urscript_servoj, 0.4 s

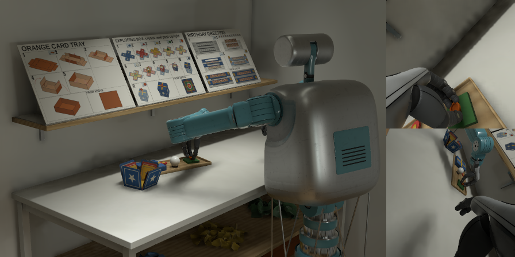R joints 44 37 -22 137 -117 100 172, 416 -165 124, 14 -12 -98, 43 90 -5, 96, tips 15 -27 114, 21 121 115, 4 121 115. L joints 78 42 -80 102 36 -71 72, 596 188 31, 4 -3 -100, -99 -10 -4, 14, tips 15 -32 124, 24 -60 125, 6 -61 124. Torso joints 231. Base. Camera -1413 1514 740, 81 -54 -24, -55 -83 1
servoj([0.7620, 0.6463, -0.3759, 2.3849, -2.0471, 1.7496, 3.0052]) # right
rq_move(0) # right
set_thumb([0.015, -0.027, 0.114]) # right
set_index([0.021, 0.121, 0.115]) # right
set_middle([0.004, 0.121, 0.115]) # right
servoj([1.3638, 0.7361, -1.3895, 1.7827, 0.6348, -1.2452, 1.2541]) # left
rq_move(219) # left
set_thumb([0.015, -0.032, 0.124]) # left
set_index([0.024, -0.060, 0.125]) # left
set_middle([0.006, -0.061, 0.124]) # left
set_torso([0.231])
set_base([0.000, 0.000, 0.0000])

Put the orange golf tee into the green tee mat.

set_thumb([0.014, -0.028, 0.114]) # right
set_middle([0.004, 0.122, 0.116]) # right
servoj([1.3599, 0.7350, -1.3907, 1.7805, 0.6300, -1.2426, 1.2560]) # left
rq_move(210) # left
set_thumb([0.015, -0.031, 0.124]) # left
set_index([0.024, -0.063, 0.125]) # left
set_middle([0.006, -0.064, 0.125]) # left
set_base([0.000, 0.000, -0.0004])
